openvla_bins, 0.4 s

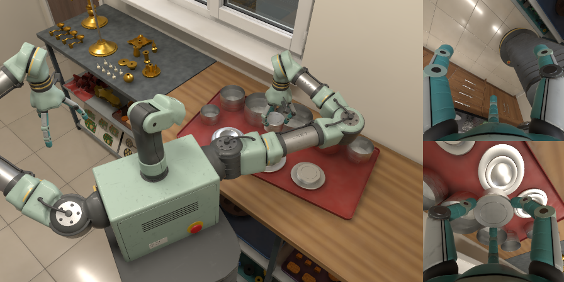R 237 -86 1369, 0 69 73, -94 -26 24, 68, tips 0 -42 146, 37 21 146, -37 21 146. L -480 -53 1150, 0 69 73, 90 -32 30, 142, tips 0 82 147, 71 -41 147, -71 -41 147. Base. Camera 1919, 0 -68 -73

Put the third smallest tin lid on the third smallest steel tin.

75 104 160 128 124 124 96 128 128 128 128 128 128 128 128 128 128 128 128 128 128 128 255 128 128 128 128 128 128 128 128 128 128 128 128
